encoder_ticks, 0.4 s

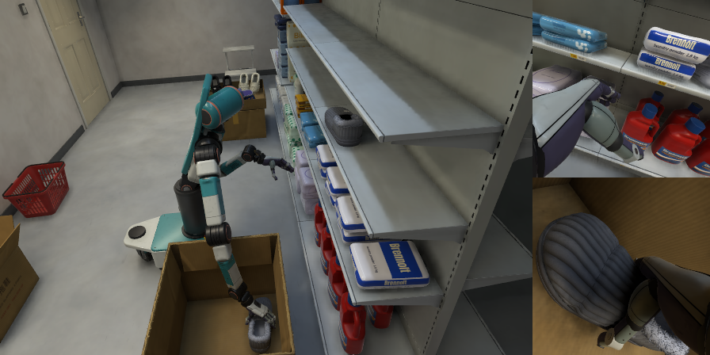R joints 32 43 -81 39 117 29 -35, 326 -535 34, -7 -34 -94, 99 -12 -3, 93, tips 14 -20 116, 21 114 112, 4 115 116, -13 116 113, -29 112 91. L joints 13 4 -28 144 -15 -66 73, 515 10 539, 44 -66 -60, -85 -52 -6, 93, tips 15 10 122, 21 -103 119, 4 -105 123, -13 -106 119, -28 -102 98. Torso joints 10. Camera 388 -1524 1559, 2 83 -56, 100 -6 -6
2412,2543,1130,2487,3381,2374,1651,93,14,-20,116,21,114,112,4,115,116,-13,116,113,-29,112,91,2201,2099,1728,3686,1875,1294,2873,93,15,10,122,21,-103,119,4,-105,123,-13,-106,119,-28,-102,98,10

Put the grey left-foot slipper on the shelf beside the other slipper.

2417,2519,1125,2445,3349,2366,1688,93,15,-15,118,21,112,113,4,114,117,-13,111,116,-29,106,95,2202,2099,1730,3685,1875,1293,2873,93,15,10,122,21,-103,119,4,-105,123,-13,-106,119,-28,-101,98,10
